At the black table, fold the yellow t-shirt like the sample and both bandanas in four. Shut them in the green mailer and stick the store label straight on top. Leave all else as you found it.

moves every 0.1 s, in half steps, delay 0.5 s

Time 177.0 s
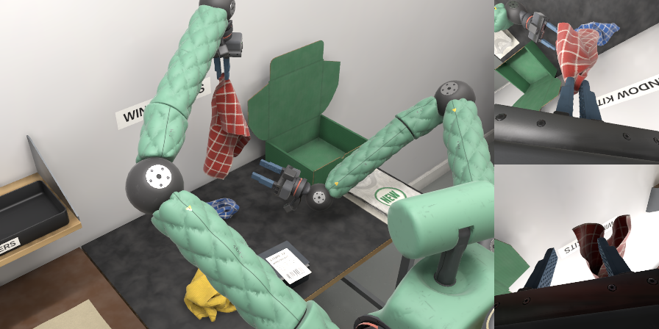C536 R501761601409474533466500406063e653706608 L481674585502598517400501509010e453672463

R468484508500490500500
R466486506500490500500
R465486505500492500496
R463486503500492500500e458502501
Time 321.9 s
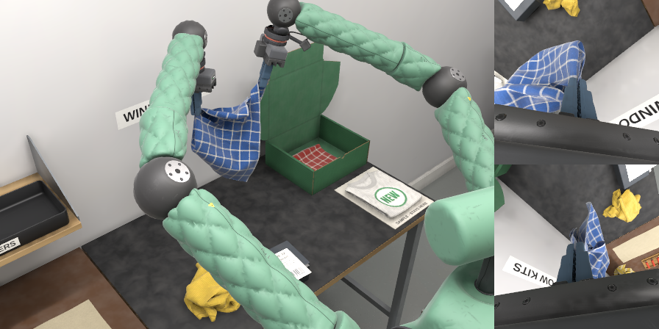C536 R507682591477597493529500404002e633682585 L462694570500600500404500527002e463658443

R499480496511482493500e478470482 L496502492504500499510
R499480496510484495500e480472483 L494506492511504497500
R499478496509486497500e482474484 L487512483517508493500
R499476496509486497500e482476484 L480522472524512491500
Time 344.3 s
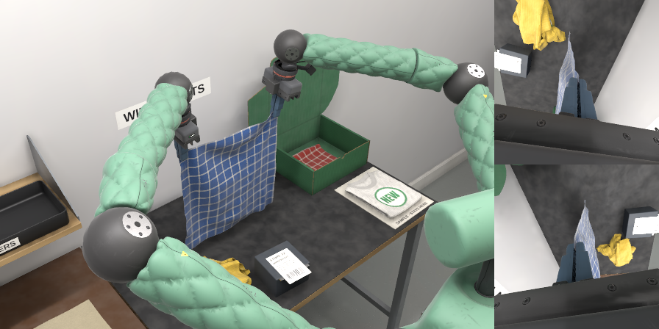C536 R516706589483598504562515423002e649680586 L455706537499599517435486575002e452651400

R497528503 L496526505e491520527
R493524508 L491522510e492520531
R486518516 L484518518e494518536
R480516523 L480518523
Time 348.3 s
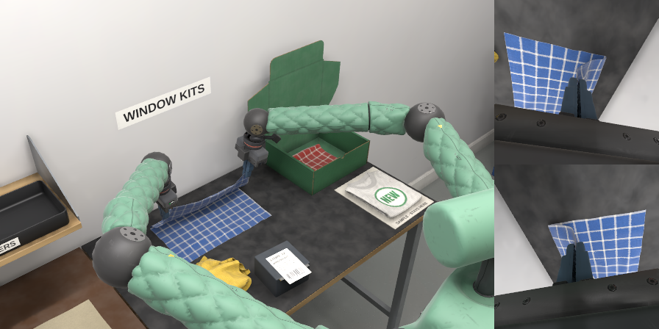C536 R496783614483598505562515423002e632716593 L434783563499598518435486575002e440690430

hold
hold
hold
hold
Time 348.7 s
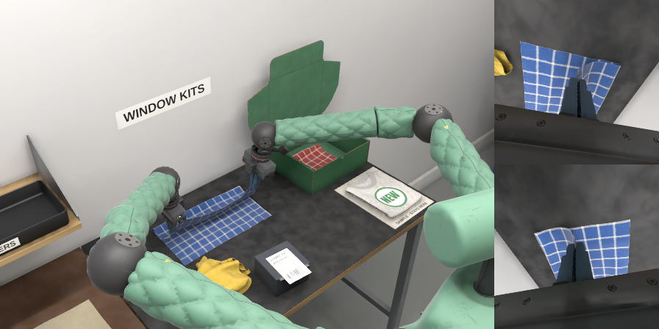C536 R501789608482598505562515423002e636717593 L439789557499598518435486575002e438692426

hold
R503500497 L504500495
R504504493502500501500 L505504491501500503500
R508508488505500504500 L509510486505500504500
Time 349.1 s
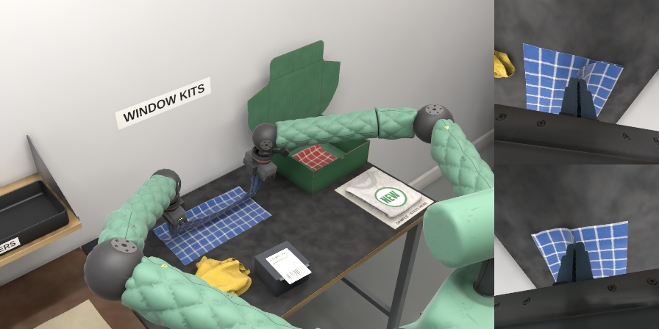C536 R501790608483598504562515423002e636717593 L439790557499598518435486575002e438692426

R511510485505500504500 L510510482506500506500
R512512483504500506500 L513512479504500506500
R512512483504500506500 L513512479505498504500e490526492
R514512484505502504500 L513514479505498504500e487536489
R512510483505502504500 L511512480505500504500e488534492
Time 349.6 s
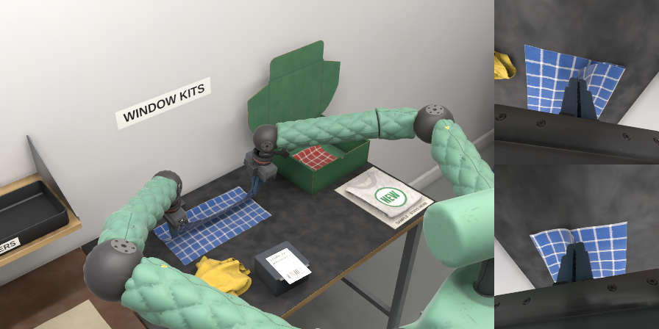C536 R502791607482598506562516424002e637717593 L440791555498598519435484574002e438692425

R511510480507500504500 L511510480506500506500e492524493
R513510481506500506500 L513512479506500506500
R515510482504500506500 L513512479506500506500
R516510484504500506500 L511510478505498504500e490526491
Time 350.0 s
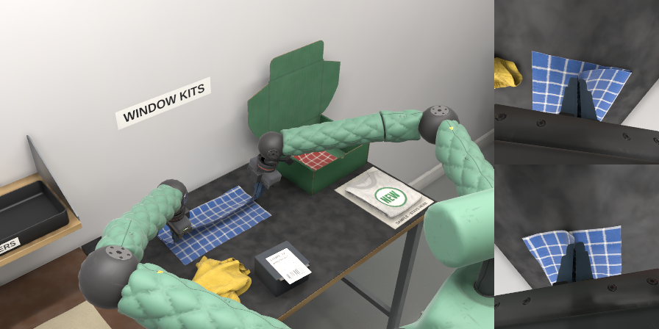C536 R504795603479597510561521424002e641718594 L442795551494597523435478573002e436694420

R514510484507500504500 L511510478505498504500e487536487
R513510481507502504500 L511510478506500506500e489536490
R512506483505502504500 L510506482
R511504487503500503500 L511502487503500503500
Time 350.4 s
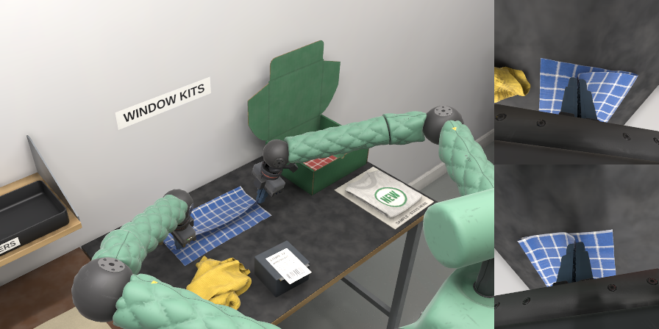C536 R507797600475596514560527425002e645719594 L444798547490596527436473572002e434695416

hold
hold
hold
L501498498
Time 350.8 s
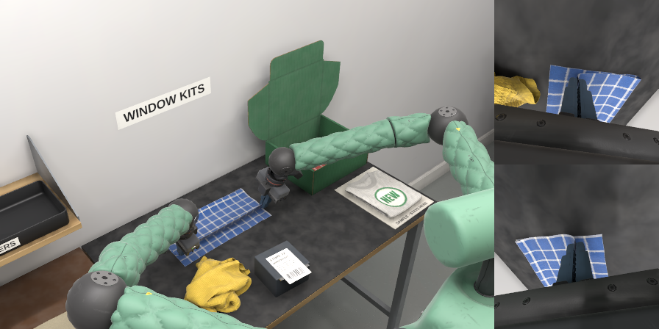C536 R509800597472594518559531425002e648720595 L446800543487594530437469571002e432699411

hold
hold
R503496499500500500510 L503496499502500501510
R503498499500500500506 L503496499502500501506
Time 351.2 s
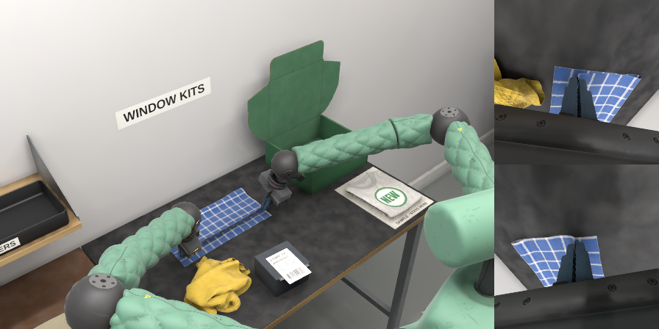C536 R509800596472594518559532426002e649720595 L447800543487594531437468570002e432699410

R503498499502500501513 L501498498500500500513
L501498496
R503496497
hold
R501496498500500500510 L503496499500500500510
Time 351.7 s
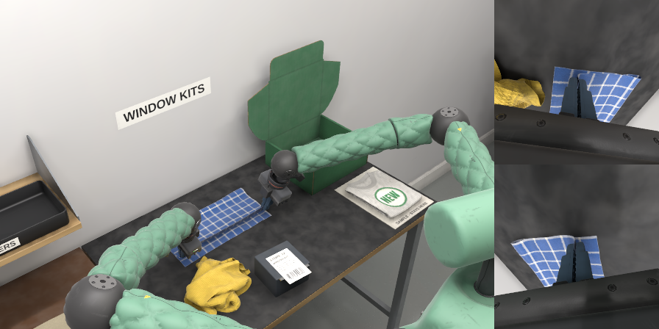C536 R510800596472594518559532426006e649720595 L447800543486594531437467570005e431700410

R501496498 L503496497
R503496497500500500510 L504496495500500500510
R506496496498502499500 L504496495
R506490494498504499506 L506490496498502499506
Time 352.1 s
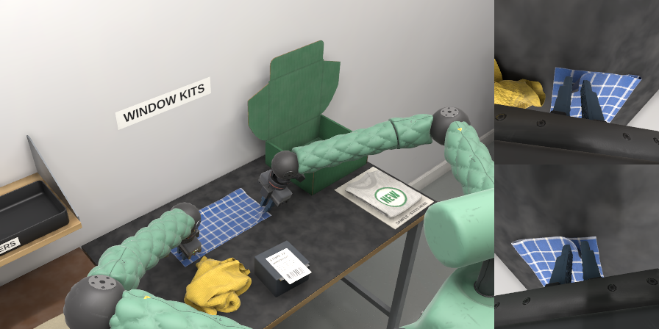C536 R510800596472594519559532426015e649720595 L447800542487594531437468570015e431700410

R505480491495506496500 L508480494497506497500
R506466489493508496506e482490498 L509466492495510496506
R506456487493508496500e486480497 L511454491494510494500
R508452488495508496503 L511452493494510494503
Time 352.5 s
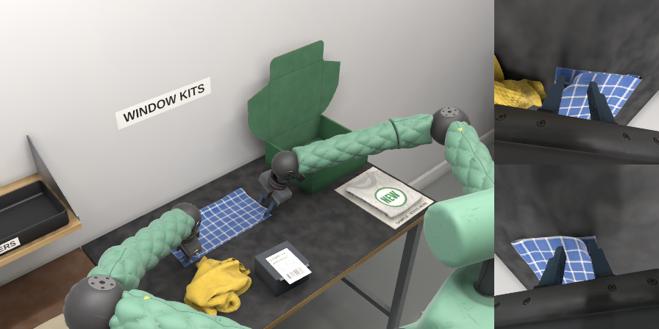C536 R510800595472594518558532425041e649720595 L447800542487594531437468570041e431700409

R506460489495506496500 L511460493495508496500
R504472495 L508474496
L505486497498502499500
R503496499
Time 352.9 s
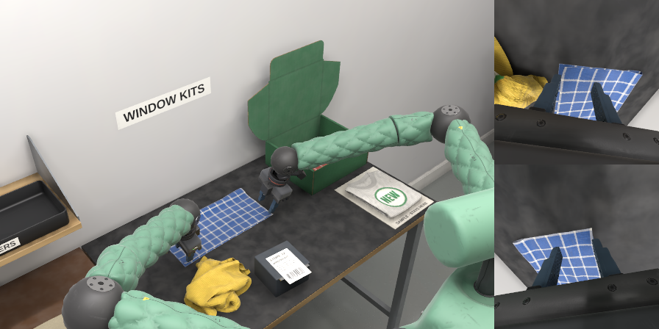C536 R511794594475596516555527421047e649717594 L449794541491595528440472575047e431698407

hold
hold
R496490492498508499503 L499490508498506499503
R490486484496516499508 L495486522496514501508e506504538
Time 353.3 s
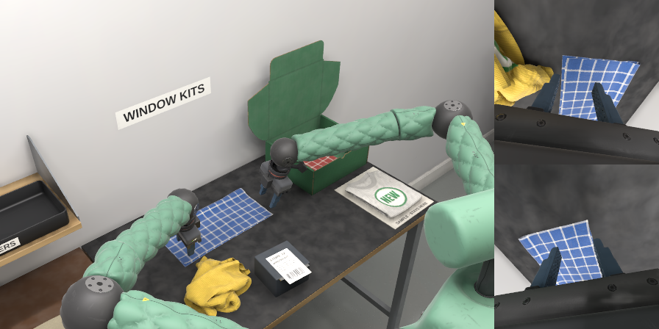C536 R512789593477596514554525419050e649714594 L450789540494596526442475578050e432696406

R485482476494526498500 L494482536494526500500e508506551
R480482472492534497506 L494480544492532499506e511512563
R477480469491536497500 L493480548492536499500e512518567
R477482469491536497505 L494484549491536501505
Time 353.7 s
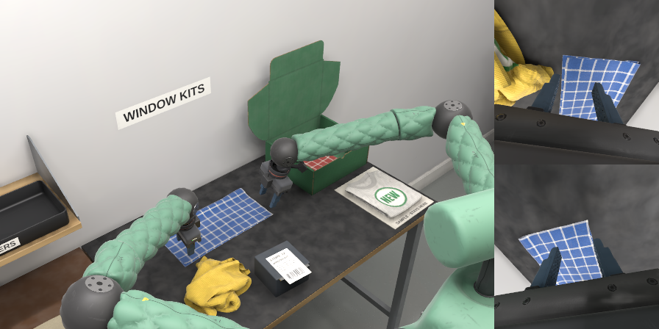C536 R511788592478597514551524417052e648714594 L450788541495597525445476580058e432696407

R475484468492538497500 L496484549491536501500
R476488471492538497506 L499486548491536501506
R477492473491536497500e448500491 L500492544491536501500
R477492473490536499505 L503494543491536501505
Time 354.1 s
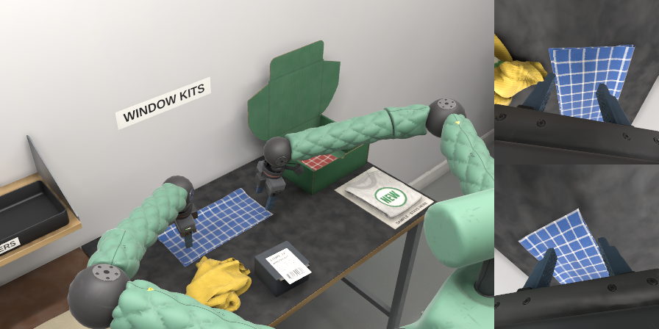C536 R507785587482598513534519408064e642712593 L448785549500598521461481590064e434696416

R473494472492536499500 L505492544491536501500e526520580
R475496475492538497500 L507494542492536499500
R474500477494536498500 L509498543494534500500
R472502476496534501504 L511504544496536501504
